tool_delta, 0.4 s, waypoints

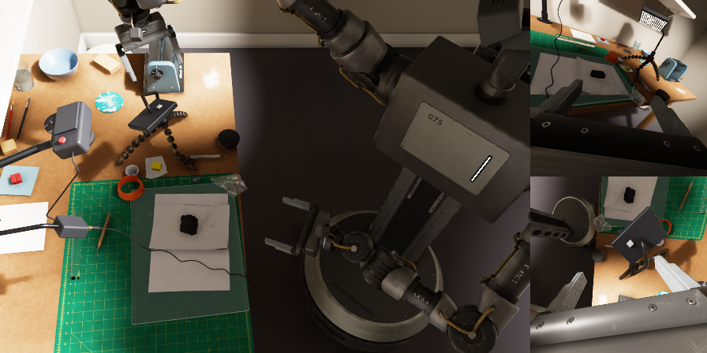R -197 899 904, 26 95 -20, -89 16 -42, 110. L 127 1135 614, -89 19 40, 37 -17 91, 110. Camera 1270, 7 83 55, 100 -8 0

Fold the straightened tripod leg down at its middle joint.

done
